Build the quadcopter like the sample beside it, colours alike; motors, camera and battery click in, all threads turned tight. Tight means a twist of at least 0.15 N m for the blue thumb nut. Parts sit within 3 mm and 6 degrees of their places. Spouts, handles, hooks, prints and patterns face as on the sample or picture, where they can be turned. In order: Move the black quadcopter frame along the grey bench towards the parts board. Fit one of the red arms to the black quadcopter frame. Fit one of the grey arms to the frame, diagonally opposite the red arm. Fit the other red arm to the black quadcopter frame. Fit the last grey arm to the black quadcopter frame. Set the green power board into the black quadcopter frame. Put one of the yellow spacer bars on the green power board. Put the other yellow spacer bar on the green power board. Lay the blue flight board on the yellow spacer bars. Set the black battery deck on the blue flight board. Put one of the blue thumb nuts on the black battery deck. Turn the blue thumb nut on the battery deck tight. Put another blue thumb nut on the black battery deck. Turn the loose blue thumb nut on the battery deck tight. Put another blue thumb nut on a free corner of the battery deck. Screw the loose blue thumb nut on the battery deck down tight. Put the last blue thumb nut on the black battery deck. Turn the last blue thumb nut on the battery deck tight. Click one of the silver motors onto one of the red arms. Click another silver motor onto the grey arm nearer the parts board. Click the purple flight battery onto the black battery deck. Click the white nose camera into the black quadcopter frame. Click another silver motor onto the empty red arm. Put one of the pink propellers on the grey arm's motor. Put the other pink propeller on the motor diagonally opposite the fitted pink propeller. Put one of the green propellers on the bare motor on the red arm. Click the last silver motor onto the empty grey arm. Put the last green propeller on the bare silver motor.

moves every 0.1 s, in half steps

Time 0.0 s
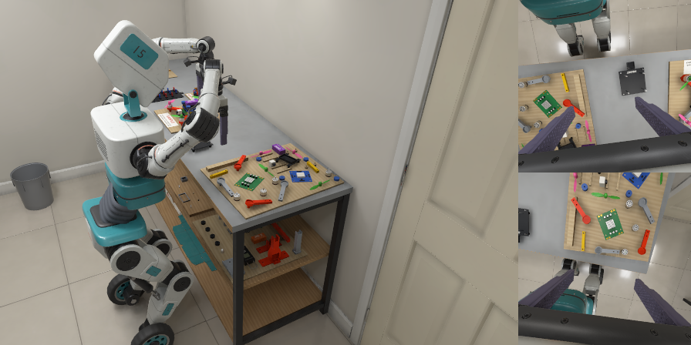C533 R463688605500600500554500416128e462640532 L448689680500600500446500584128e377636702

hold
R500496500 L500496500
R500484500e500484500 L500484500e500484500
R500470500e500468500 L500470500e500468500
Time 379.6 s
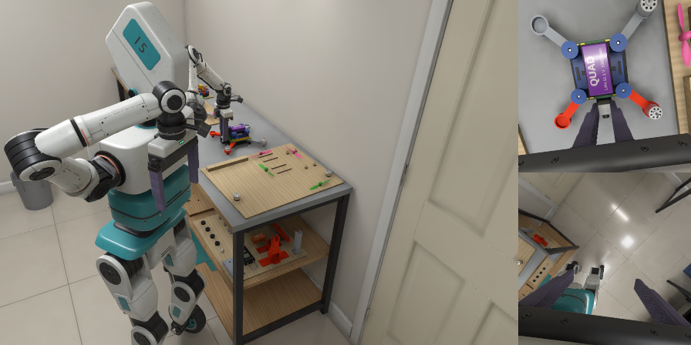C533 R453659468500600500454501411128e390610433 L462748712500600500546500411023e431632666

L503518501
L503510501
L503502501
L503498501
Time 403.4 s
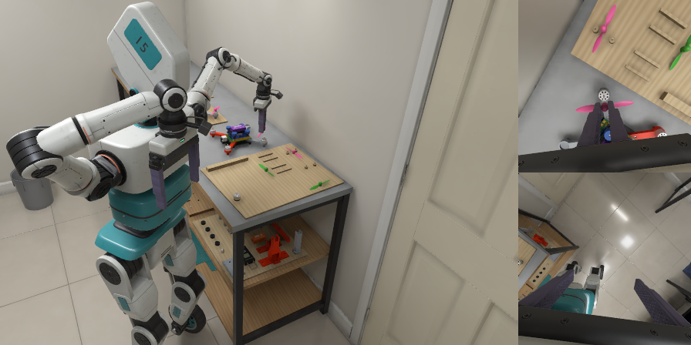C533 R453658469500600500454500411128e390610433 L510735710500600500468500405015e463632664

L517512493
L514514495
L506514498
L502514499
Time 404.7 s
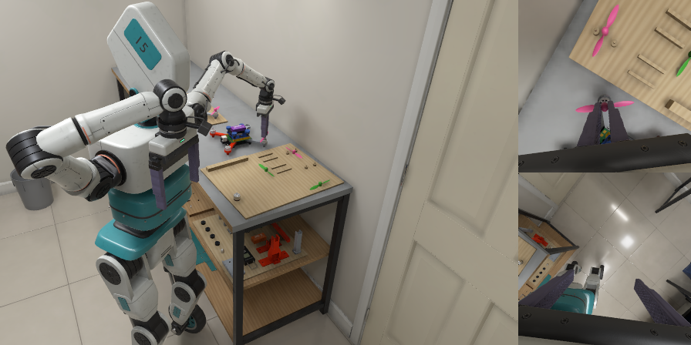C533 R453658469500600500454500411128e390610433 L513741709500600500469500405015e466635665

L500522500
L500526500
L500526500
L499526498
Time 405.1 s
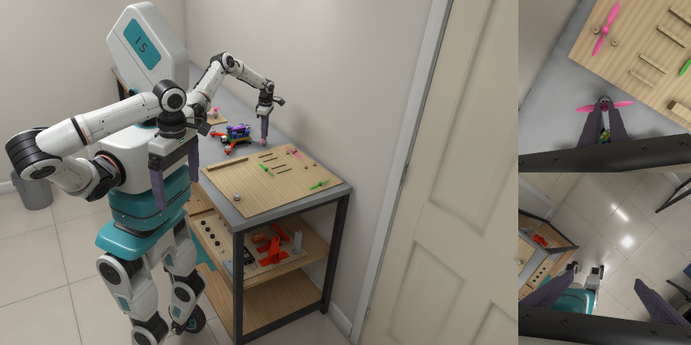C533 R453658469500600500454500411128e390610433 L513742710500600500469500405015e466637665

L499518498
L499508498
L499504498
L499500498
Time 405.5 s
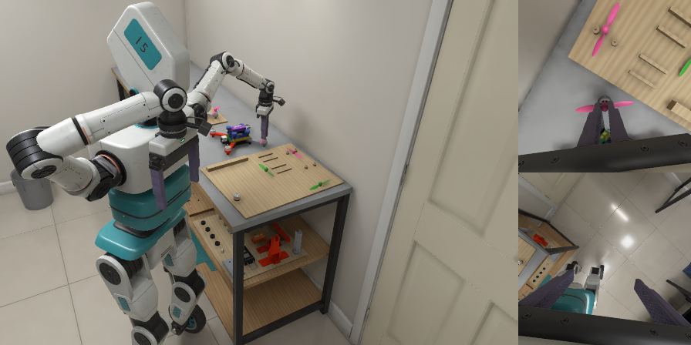C533 R453658469500600500454500411128e390610433 L513742710500600500469500405015e466636665

hold
hold
L500500500500500500515
hold
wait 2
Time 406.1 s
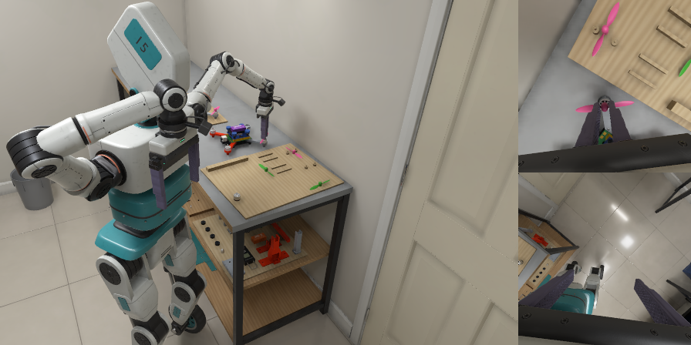C533 R453658469500600500454500411128e390610433 L513742709500600500469500405018e466636665

hold
hold
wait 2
L500488500
L503476498500498500500
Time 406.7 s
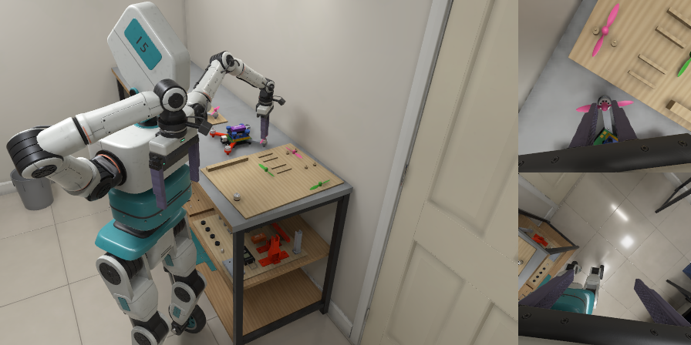C533 R453658469500600500454500411128e390610433 L513741709500600500469500405030e466636665

L518468490499488498500
L532470480498476497500
L543486475498468494500
L548504474498464494500
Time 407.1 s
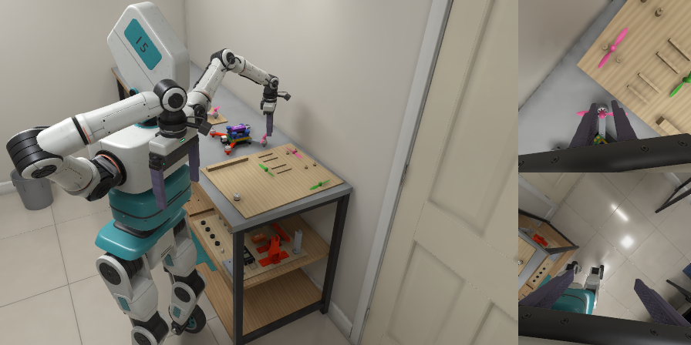C533 R453658469500600500454500411128e390610433 L521736705504600499488500401030e467633663

L549514473500462493500
L552514474500462493500
L551514472500462493500
L549516473500462493500
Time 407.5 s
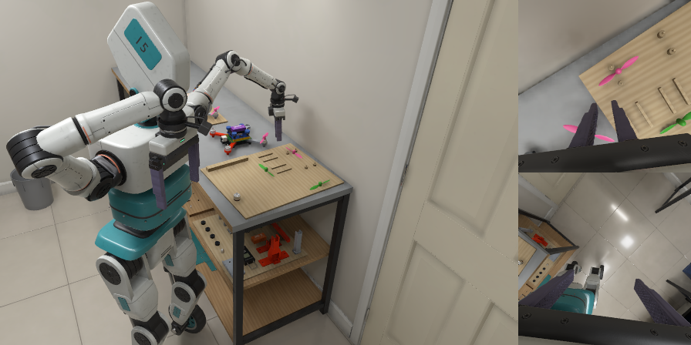C533 R453658469500600500454500411128e390610433 L532739699508600501517500401030e472634662

L549516473503462493500
L549514473503462493500
L549514473503462493500
L549514476503462493500
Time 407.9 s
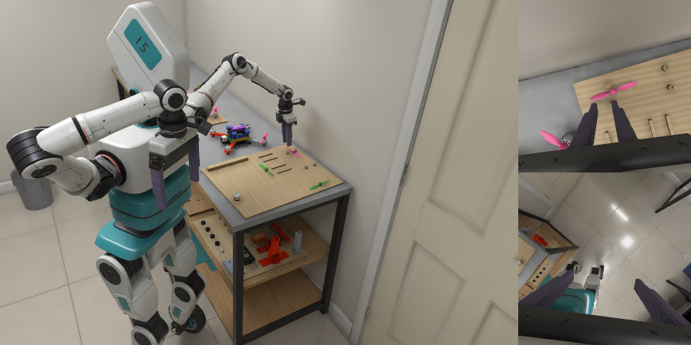C533 R453658469500600500454500411128e390610433 L543743693512599506544500410030e479634659

L541512479503468493500
L533508484501476494500
L520504491502484496500
L511504495501492497500
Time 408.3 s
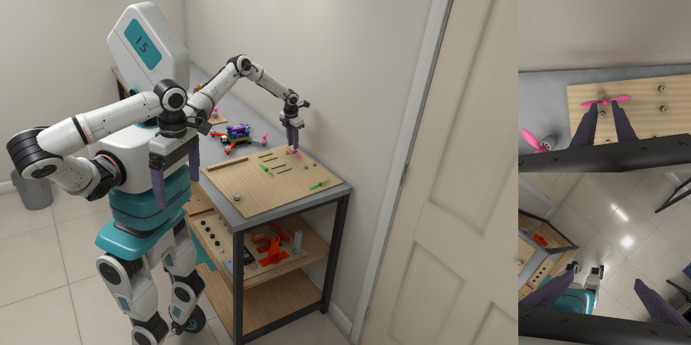C533 R453658469500600500454500411128e390610433 L549744690514599510558500419030e484635656

hold
L502500499500498500500
hold
hold
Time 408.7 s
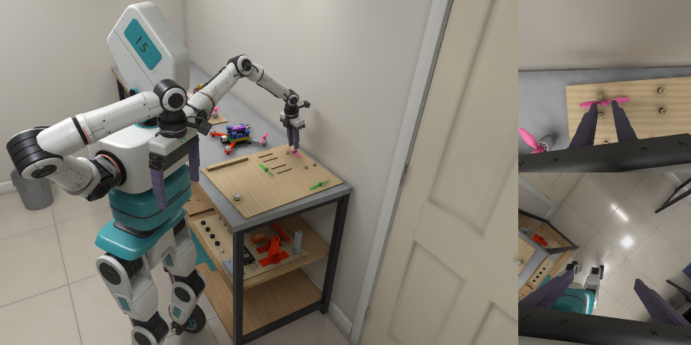C533 R453658469500600500454500411128e390610433 L549744690514599510559500420030e484635656

L499510503
L502522503
L502530503
L504528502
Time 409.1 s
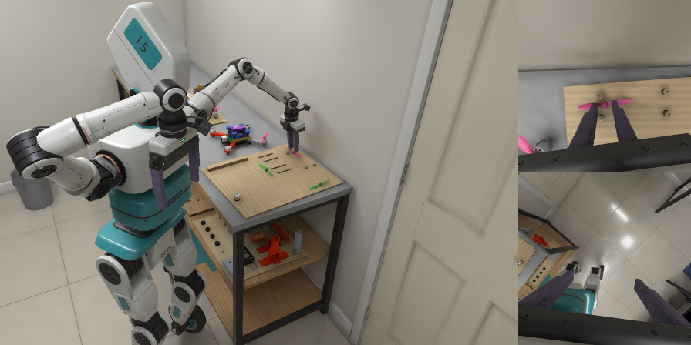C533 R453658469500600500454500411128e390610433 L549749691513599510559500420030e485639657

L504522502
L503512501
hold
L500500500
hold
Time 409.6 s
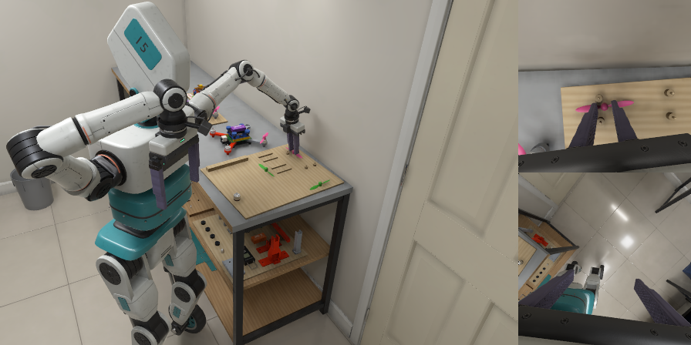C533 R453658469500600500454500411128e390610433 L550751691514599510559500419030e486641657

hold
L500500500500502500470
hold
L500500500500500500500
hold
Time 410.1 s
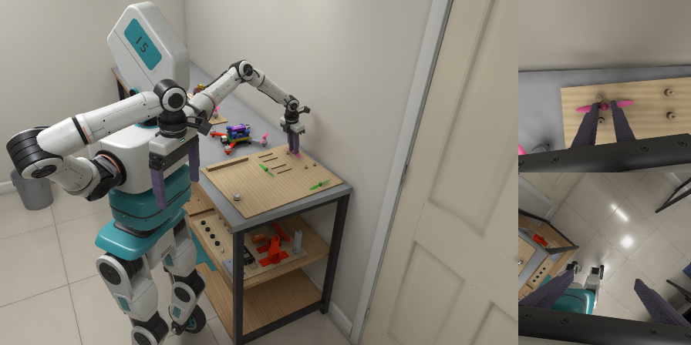C533 R453658469500600500454500411128e390610433 L550751691514599510559500419016e486641657

hold
hold
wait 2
L500490500
L498478501
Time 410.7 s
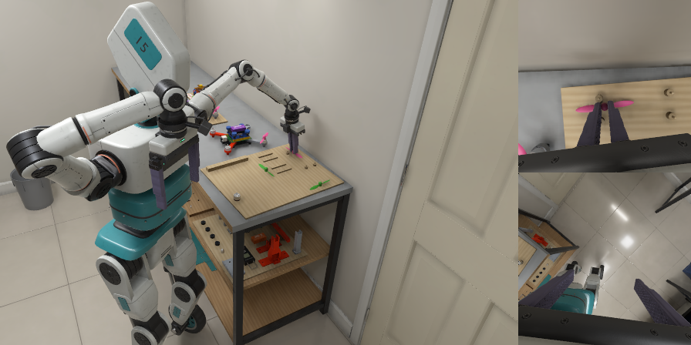C533 R453658469500600500454500411128e390610433 L550751691514599510559500419015e485641657

L491458504500502500500
L477444509500506500500
L449450521500514500500
L420466531498520501500
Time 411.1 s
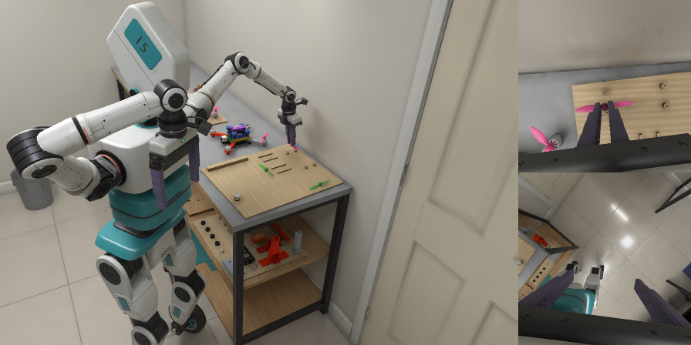C533 R453658469500600500454500411128e390610433 L544741693515598510554500416015e480632657

L406476536498524501500
L404480537501524502500
L404482537501524502500
L404482537499524503500
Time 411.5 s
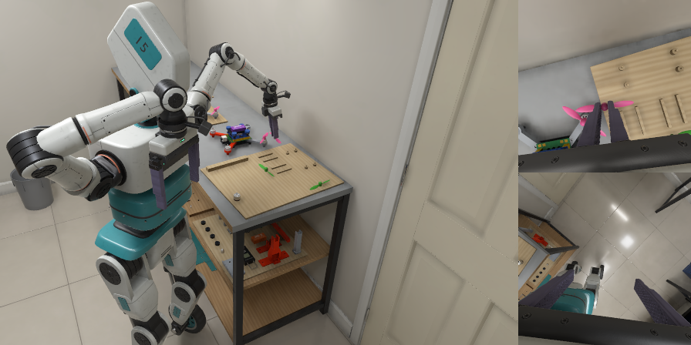C533 R453658469500600500454500411128e390610433 L526736700516598507541500409015e464625660

L402482538499524503500
L404482537500524500500
L404480537500524500500
L404482537499524503500
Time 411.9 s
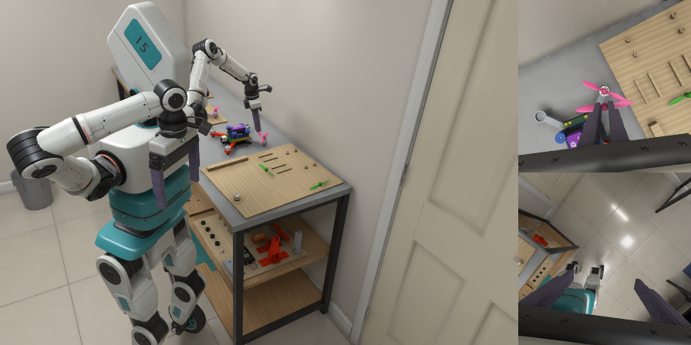C533 R453658469500600500454500411128e390610433 L502732709518598503521500402015e447623662

L405484539501526502500
L404488537501526502500
L402492538501524502500
L402498538500524500500
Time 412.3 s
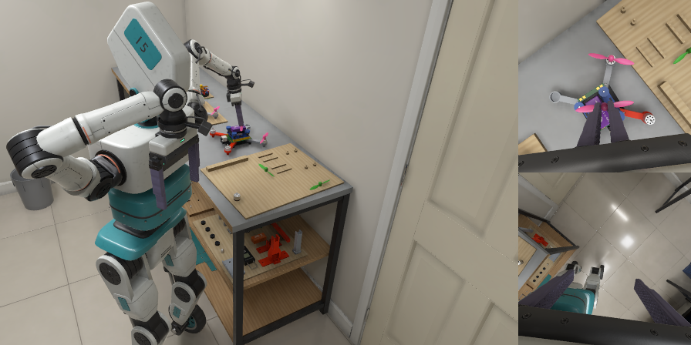C533 R453658469500600500454500411128e390610433 L481729718517598500502500400015e432626663

L404504540500526500500
L402510538499524503500
L406516536499524503500
L410518535501524502500
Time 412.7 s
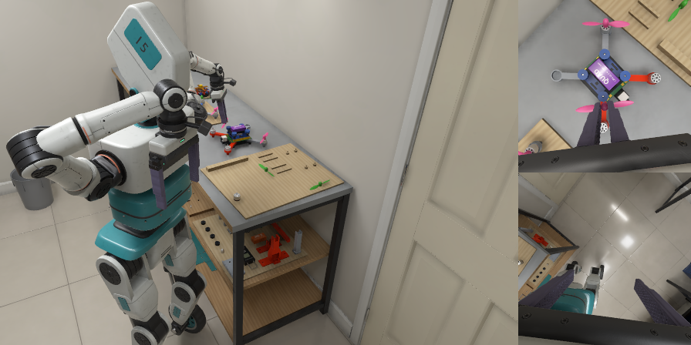C533 R453658469500600500454500411128e390610433 L460731726517598497484499401015e421634665

L422518532501520502500
L435516525501516502500
L454512517500512500500
L469508512500508500500
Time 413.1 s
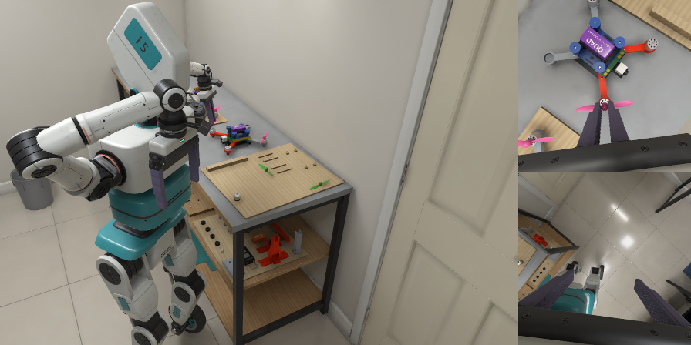C533 R453658469500600500454500411128e390610433 L446734731517598494471500404015e417643666

L481504508501504502500
L492502506501502502500
L497502502
hold
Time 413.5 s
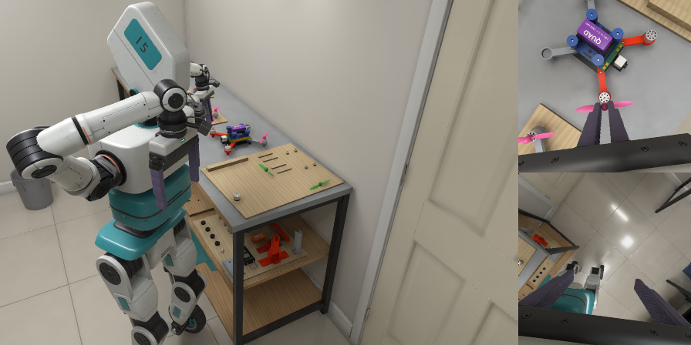C533 R453658469500600500454500411128e390610433 L443735733516599494469500405015e417644667

hold
hold
L509500496
L517500493
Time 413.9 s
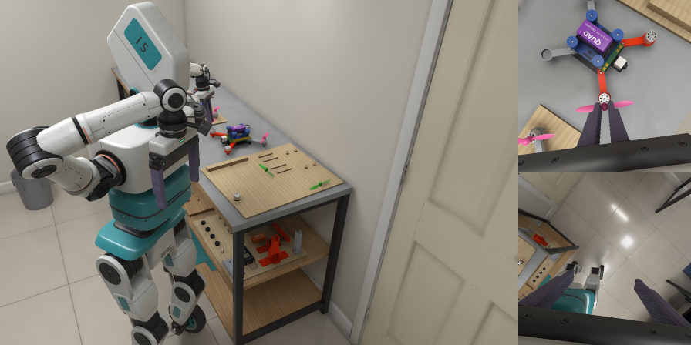C533 R453658469500600500454500411128e390610433 L444735732516599494469500405015e417644667

L517506493
L514510495
L508514497
L503514501
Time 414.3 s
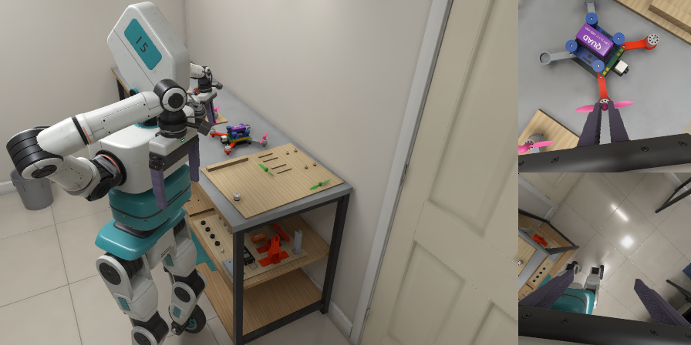C533 R453658469500600500454500411128e390610433 L447738731516599494469500405015e418644667

L500514500
L498514501
L498512501
L500510500
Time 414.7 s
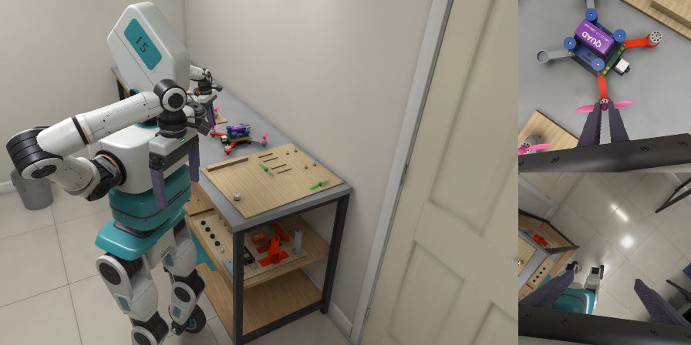C533 R453658469500600500454500411128e390610433 L446740731516599494469500405015e418646668

hold
hold
hold
L500510500
L500516500
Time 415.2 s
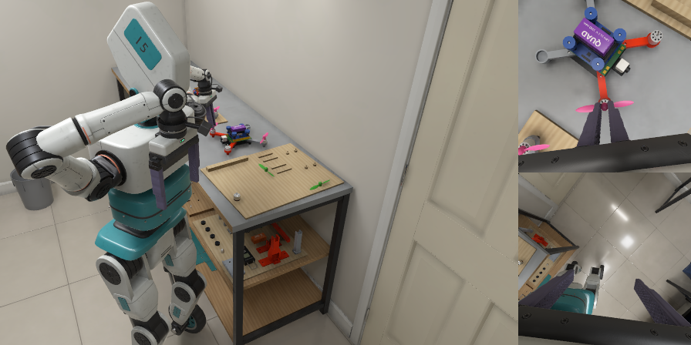C533 R453658469500600500454500411128e390610433 L446741731516599495469500405015e418646668

L500520500
L500522500
L500524500
L500524500
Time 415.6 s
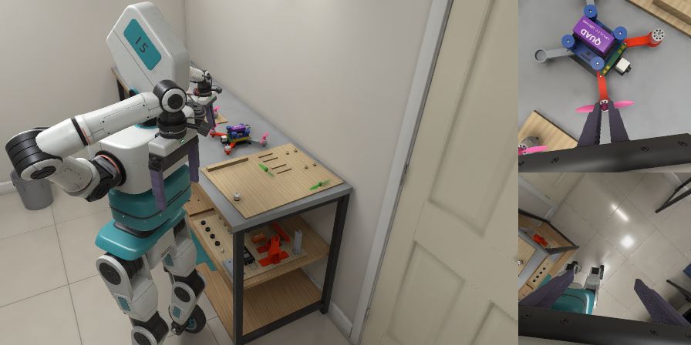C533 R453658469500600500454500411128e390610433 L446742731517598495469500405015e418647668

L500516500
L500508500
L500502500
L500500500
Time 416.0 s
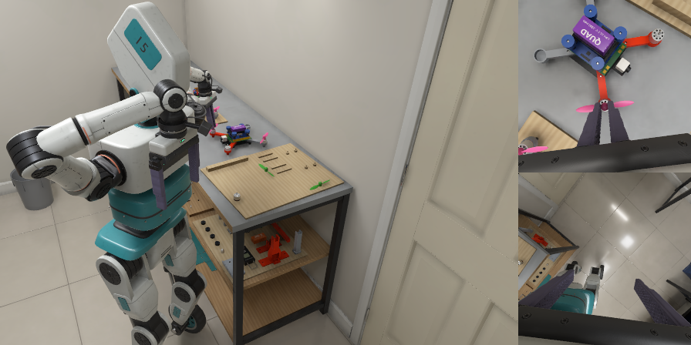C533 R453658469500600500454500411128e390610433 L446742731516599495469500405015e418647668

L500498500
hold
hold
L500498500500500500515
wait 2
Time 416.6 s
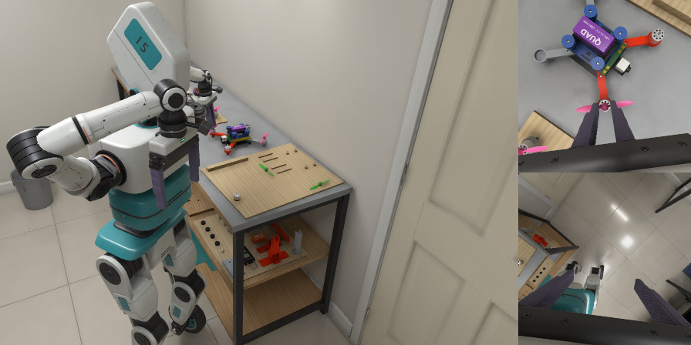C533 R453658469500600500454500411128e390610433 L447742731516599495469500405030e418647668

hold
hold
hold
L500490500
L502476496500502500500
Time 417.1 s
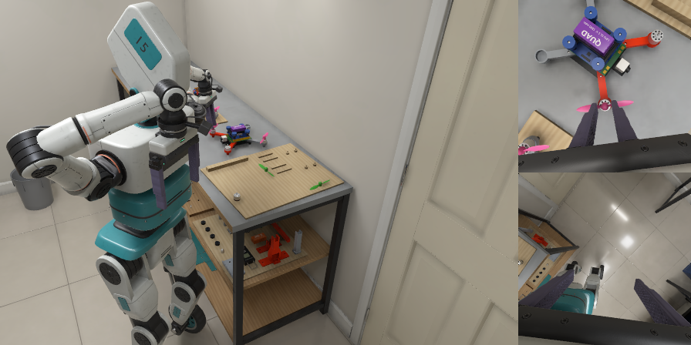C533 R453658469500600500454500411128e390610433 L447740731516599495469500405030e418646668

L516462484500508500500
L534454469500516500500
L556466451501528502500
L572482438501536502500
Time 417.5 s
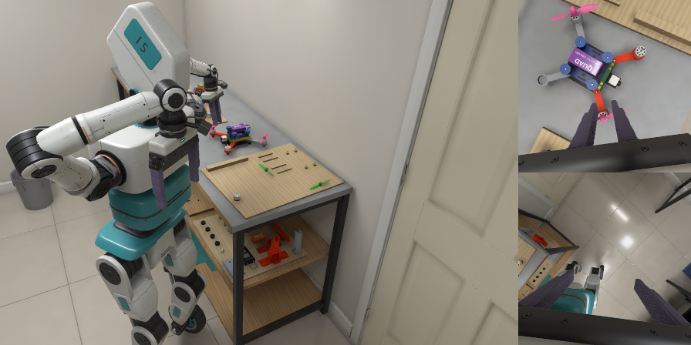C533 R453658469500600500454500411128e390610433 L456733723514599493454500411030e418637665

L579492431501538502500
L579492431501538502500
L579496431501538502500
L579500431501538502500
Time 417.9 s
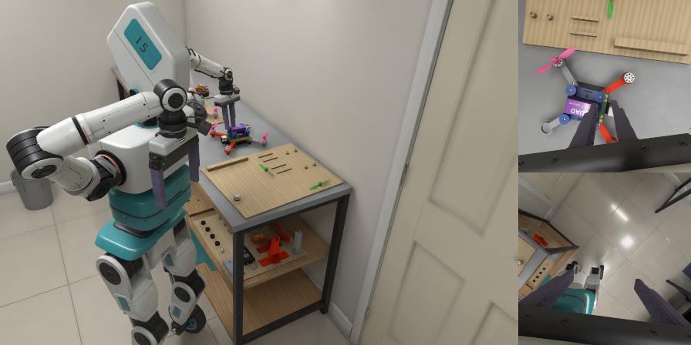C533 R453658469500600500454500411128e390610433 L471731710510599491433500425030e423630663

L579504431501538502500
L579506431501538502500
L580510433501538502500
L580510433501538502500
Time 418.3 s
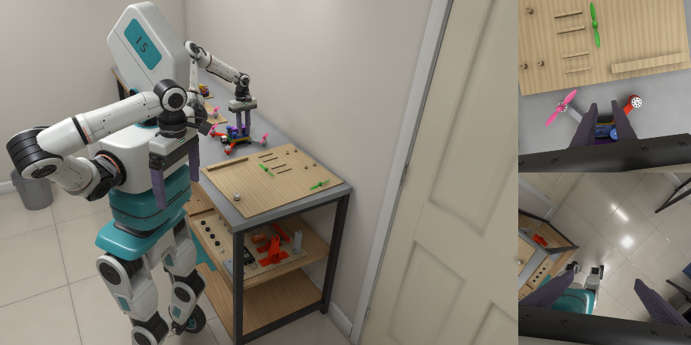C533 R453658469500600500454500411128e390610433 L490733693505599490413500451030e432627664

L579510431503538501500
L577510432503538501500
L578512434502536499500
L578512434502536499500
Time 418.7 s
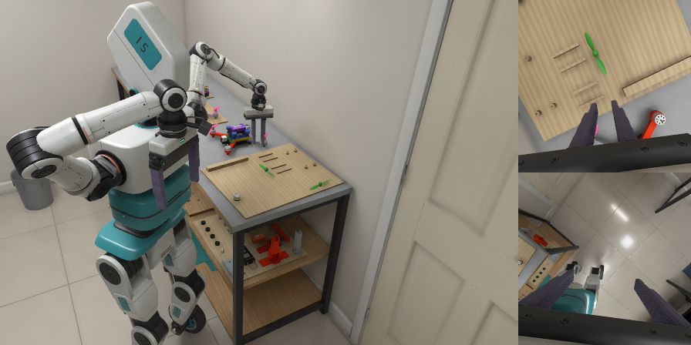C533 R453658469500600500454500411128e390610433 L508735678502600492403500477030e443628665

L580510433503538501500
L580510433503538501500
L580512433502538499500
L578512434502538499500
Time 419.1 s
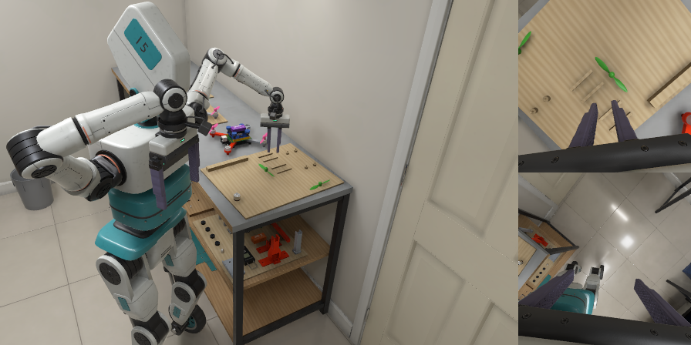C533 R453658469500600500454500411128e390610433 L525738663499600493400500507030e458634667

L579510435503538498500
L580510433503538498500
L580510433503538498500
L580512433503538498500
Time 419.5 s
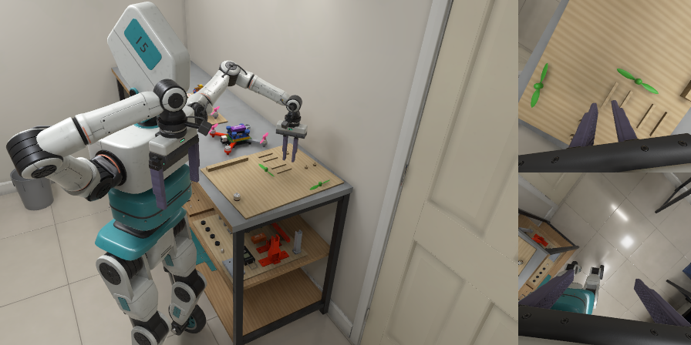C533 R453658469500600500454500411128e390610433 L542740649498600496406500535030e472646666

L581512434503538498500
L581510434503536498500
L581510434502536496500
L581512434502538496500e573596437
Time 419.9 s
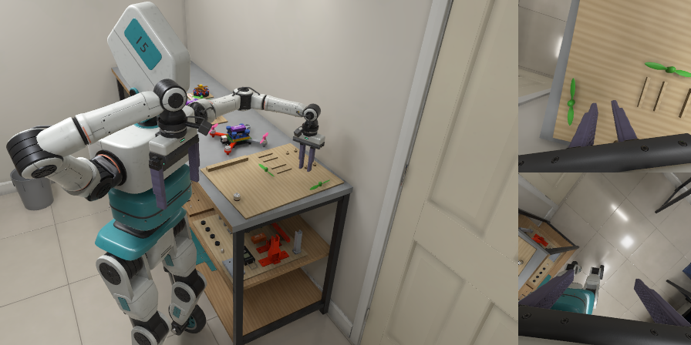C533 R453658469500600500454500411128e390610433 L558742636499600498418500557030e487672660

L574510439503534498500e568570429
L563506447503530498500e557544434
L545506459502522496500
L532504473501516497500
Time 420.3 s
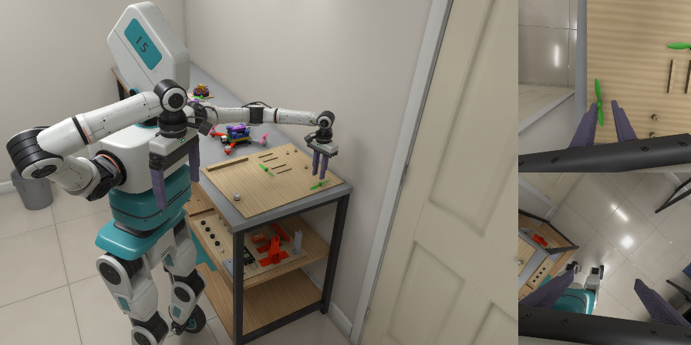C533 R453658469500600500454500411128e390610433 L572744624500600500433500575030e500683646

L521504485
L512502492502504499500
hold
hold
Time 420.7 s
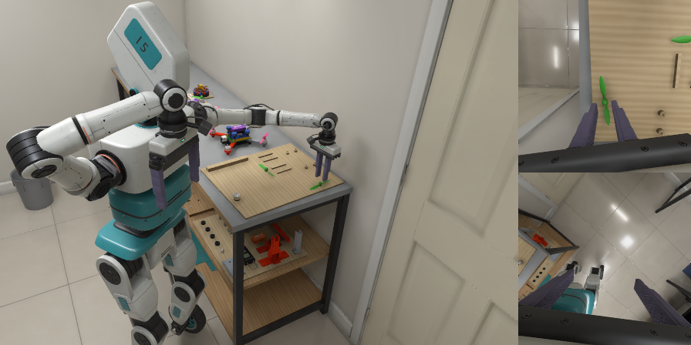C533 R453658469500600500454500411128e390610433 L574744622500600500436500577030e502683643

L500500500
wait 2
L500506500
L500516500
L500528500
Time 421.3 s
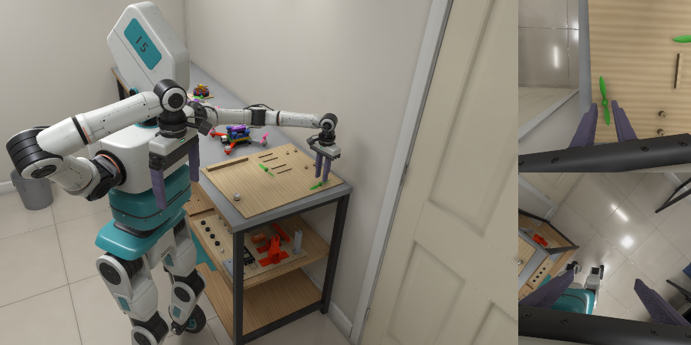C533 R453658469500600500454500411128e390610433 L574746622500600500436500577030e502684643

L500534500
L498530501
L500522500499500498500
L500514500
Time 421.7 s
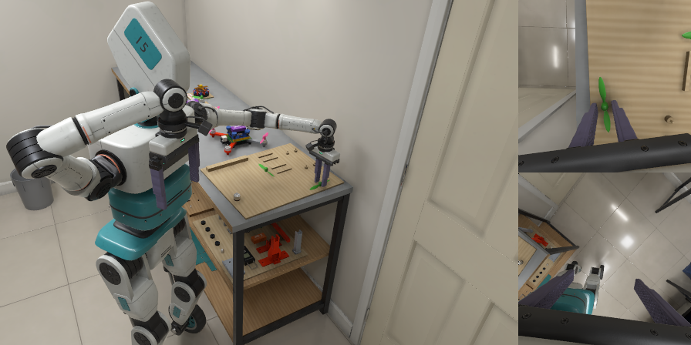C533 R453658469500600500454500411128e390610433 L574751623500600500436500577030e501686643

L500508500
hold
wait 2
L500500500500500500470
hold
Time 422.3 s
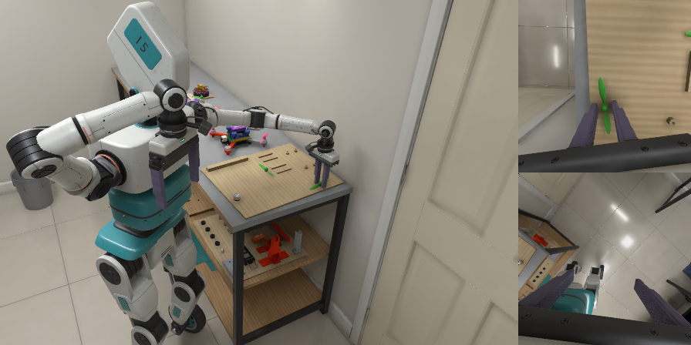C533 R453658469500600500454500411128e390610433 L574753622500600500436500577030e501686643

hold
hold
hold
hold
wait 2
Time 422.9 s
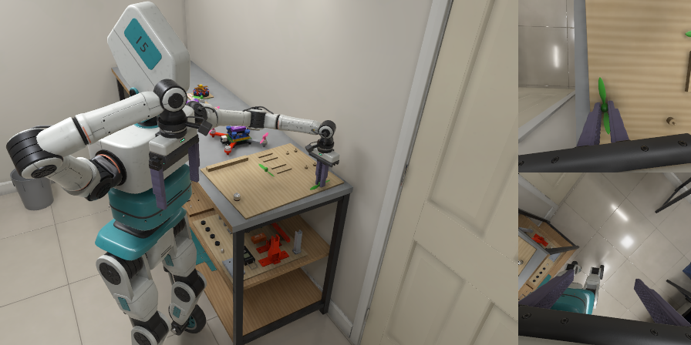C533 R453658469500600500454500411128e390610433 L574753623500600500436500577015e501686643

L500488500
L498476501
L487460509500492500500
L469452519500482500500
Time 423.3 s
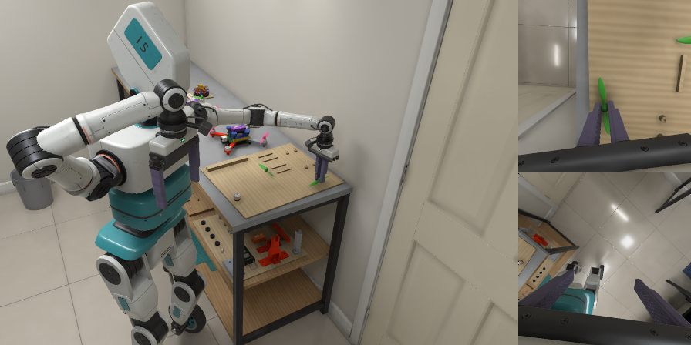C533 R453658469500600500454500411128e390610433 L572747624501600500433500574015e500684645

L452464529498474501500
L440482536498466501500
L434492541498464501500
L434494541498464501500
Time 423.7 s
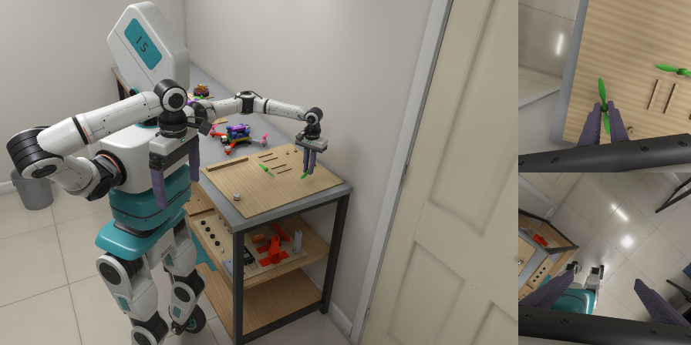C533 R453658469500600500454500411128e390610433 L559743632501600500417501555015e490675658

L432496539499462503500
L434496538499462503500
L435496540498462501500
L434494541498462501500
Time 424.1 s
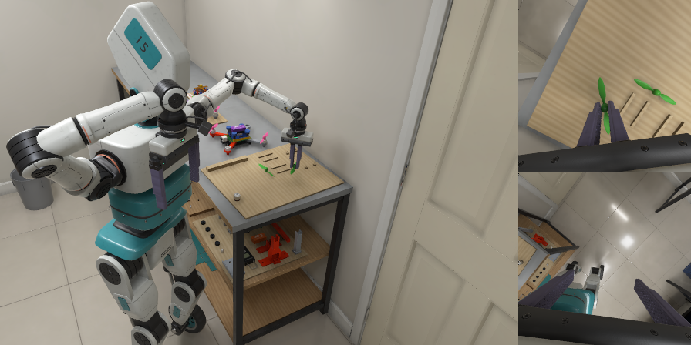C533 R453658469500600500454500411128e390610433 L544742641501600500404500529015e478655665

L434494541498464501500
L434496541500464500500
L434496538500462500500
L434494538498462501500
